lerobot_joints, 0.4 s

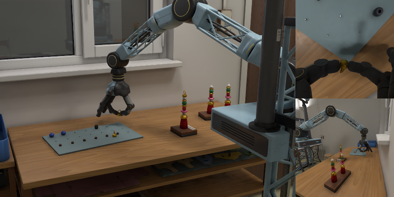R joints -17 60 11 68 -12 53 -11, 834 334 58, 0 0 -100, 75 66 0, 13, tips 0 -21 157, 30 99 174, 0 15 159, -30 107 171. Torso joints 485. Base. Camera -875 940 629, 88 -39 -26, -41 -91 0
{"j1.pos": -17.3, "j2.pos": 59.7, "j3.pos": 11.0, "j4.pos": 68.5, "j5.pos": -11.9, "j6.pos": 52.7, "j7.pos": -11.4, "grip.pos": 9, "thumb_x.pos": 0.0, "thumb_y.pos": -21.1, "thumb_z.pos": 157.3, "index_x.pos": 30.3, "index_y.pos": 99.3, "index_z.pos": 174.4, "middle_x.pos": 0.0, "middle_y.pos": 15.5, "middle_z.pos": 159.4, "ring_x.pos": -30.3, "ring_y.pos": 106.6, "ring_z.pos": 171.3, "t1.pos": 484.9, "forward.pos": 0.0, "left.pos": 0.0, "turn_left.pos": 0.0}

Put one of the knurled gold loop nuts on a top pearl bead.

{"j1.pos": -10.9, "j2.pos": 52.9, "j3.pos": 12.8, "j4.pos": 76.9, "j5.pos": -12.5, "j6.pos": 51.8, "j7.pos": -15.1, "grip.pos": 0, "thumb_x.pos": 0.0, "thumb_y.pos": -17.1, "thumb_z.pos": 155.3, "index_x.pos": 30.3, "index_y.pos": 96.3, "index_z.pos": 176.0, "middle_x.pos": 0.0, "middle_y.pos": 9.0, "middle_z.pos": 156.7, "ring_x.pos": -30.3, "ring_y.pos": 108.2, "ring_z.pos": 170.4, "t1.pos": 485.1, "forward.pos": 0.0, "left.pos": 0.0, "turn_left.pos": 0.0}
